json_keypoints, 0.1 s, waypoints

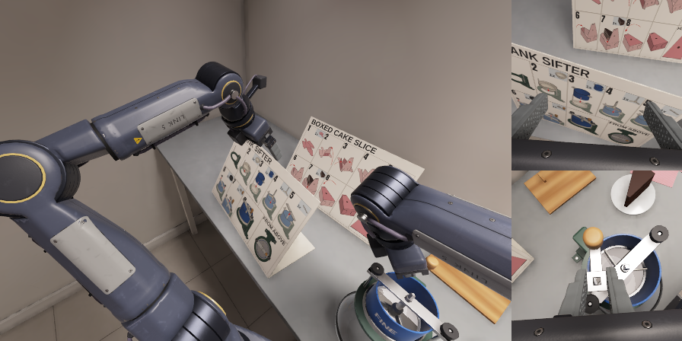R 390 -66 276, 26 -42 -87, -85 -53 0, 21. L 460 329 358, 49 -9 -87, -17 -98 0, 110. Base. Head 35 42. Camera 41 50 722, 61 43 -67, 57 -82 0
{"right": {"points": [358.4, -15.3, 379.8, 407.5, -55.3, 275.8, 372.6, -77.1, 275.8]}, "left": {"points": [401.2, 339.7, 461.4, 449.1, 265.3, 357.5, 471.7, 393.4, 357.6]}, "base": [0.0, 0.0, 0.000], "head": [0.612, 0.732]}

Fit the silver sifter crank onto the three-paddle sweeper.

{"right": {"points": [342.7, -36.6, 374.1, 382.7, -82.1, 270.0, 365.7, -92.7, 270.0]}, "left": {"points": [401.2, 338.7, 461.5, 448.9, 264.7, 357.2, 471.7, 392.7, 357.9]}, "base": [0.5, 0.3, 0.000], "head": [0.604, 0.732]}
